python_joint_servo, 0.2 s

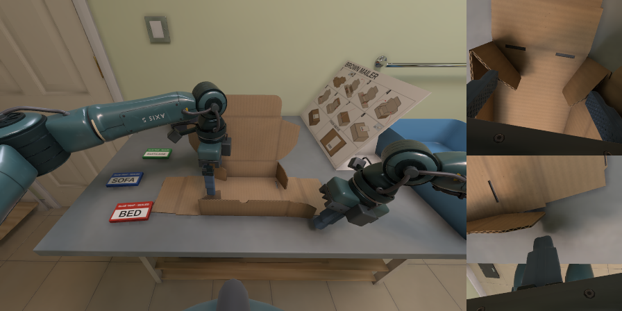R joints 105 72 -111 130 -81 62 -122, 352 -202 38, 6 38 -92, -7 -92 -38, 0. L joints 91 21 -86 89 -90 94 -27, 477 50 72, 1 1 -100, 100 -8 1, 108. Torso joints 296. Base. Head 0 38. Camera 114 -1 417, 79 0 -61, 0 -100 0
right.servo_j([1.828, 1.254, -1.937, 2.261, -1.406, 1.075, -2.122])
right.gripper.move(0.000)
left.servo_j([1.590, 0.361, -1.506, 1.550, -1.563, 1.645, -0.463])
left.gripper.move(0.108)
torso.move(0.296)
base.move(0.000, 0.000, 0.000)
head.move(0.000, 0.658)

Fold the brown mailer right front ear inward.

right.servo_j([1.843, 1.182, -1.949, 2.124, -1.295, 1.079, -2.230])
left.servo_j([1.572, 0.365, -1.517, 1.553, -1.569, 1.634, -0.470])
torso.move(0.294)
